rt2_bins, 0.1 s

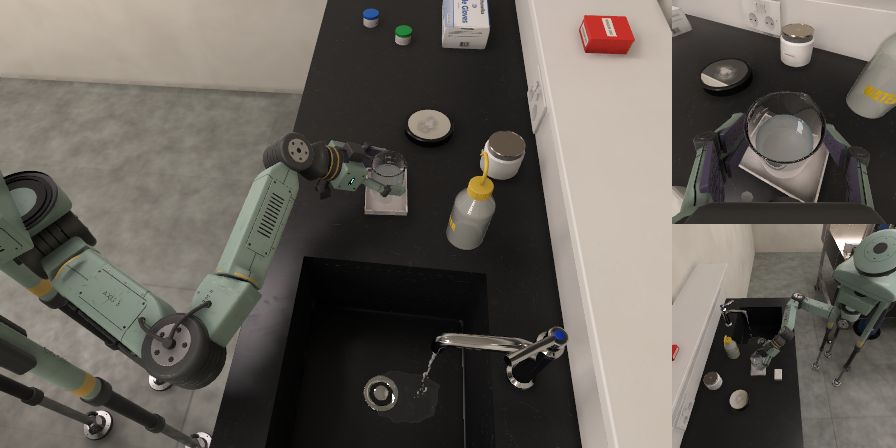R 829 -221 63, 79 -22 -57, -27 -96 0, 88. Camera 389 -674 796, 31 47 -82, 80 -60 -5

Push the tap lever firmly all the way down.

0 117 131 138 128 128 128 58
